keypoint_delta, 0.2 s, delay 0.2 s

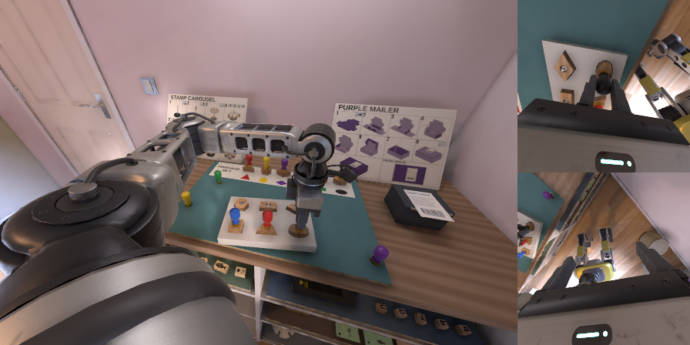R 303 46 -42, 0 100 0, 64 0 -77, 110. L 107 347 291, 0 100 0, -16 0 -99, 25. Base. Head 50 35. Camera 439, 0 57 82, 100 0 0

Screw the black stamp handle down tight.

R500500500 L500500500498500485503500514 B500500500
